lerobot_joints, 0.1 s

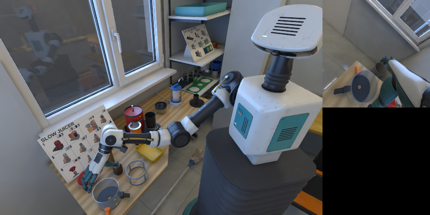R joints 48 -7 61 19 -80 -40, 647 -87 177, 0 0 -100, 70 72 0, 96, tips 15 -37 107, 22 130 107, 4 130 108, -13 131 104, -31 125 83. Torso joints 399. Base. Camera 423 413 884, -11 -81 -57, -98 17 -5
{"j1.pos": 48.0, "j2.pos": -7.4, "j3.pos": 60.7, "j4.pos": 19.0, "j5.pos": -79.6, "j6.pos": -40.4, "grip.pos": 100, "thumb_x.pos": 14.8, "thumb_y.pos": -36.6, "thumb_z.pos": 106.6, "index_x.pos": 21.5, "index_y.pos": 129.6, "index_z.pos": 107.4, "middle_x.pos": 4.1, "middle_y.pos": 130.3, "middle_z.pos": 108.1, "ring_x.pos": -12.5, "ring_y.pos": 130.7, "ring_z.pos": 104.4, "little_x.pos": -30.7, "little_y.pos": 124.9, "little_z.pos": 83.5, "t1.pos": 399.4, "forward.pos": 0.0, "left.pos": 0.0, "turn_left.pos": 0.0}

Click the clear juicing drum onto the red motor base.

{"j1.pos": 47.7, "j2.pos": -7.6, "j3.pos": 60.4, "j4.pos": 18.3, "j5.pos": -78.5, "j6.pos": -39.4, "grip.pos": 100, "thumb_x.pos": 14.1, "thumb_y.pos": -36.3, "thumb_z.pos": 106.0, "index_x.pos": 21.5, "index_y.pos": 129.6, "index_z.pos": 107.4, "middle_x.pos": 4.1, "middle_y.pos": 130.3, "middle_z.pos": 107.6, "ring_x.pos": -13.0, "ring_y.pos": 130.6, "ring_z.pos": 104.5, "little_x.pos": -30.6, "little_y.pos": 125.0, "little_z.pos": 83.4, "t1.pos": 399.4, "forward.pos": 0.0, "left.pos": 0.1, "turn_left.pos": 0.0}
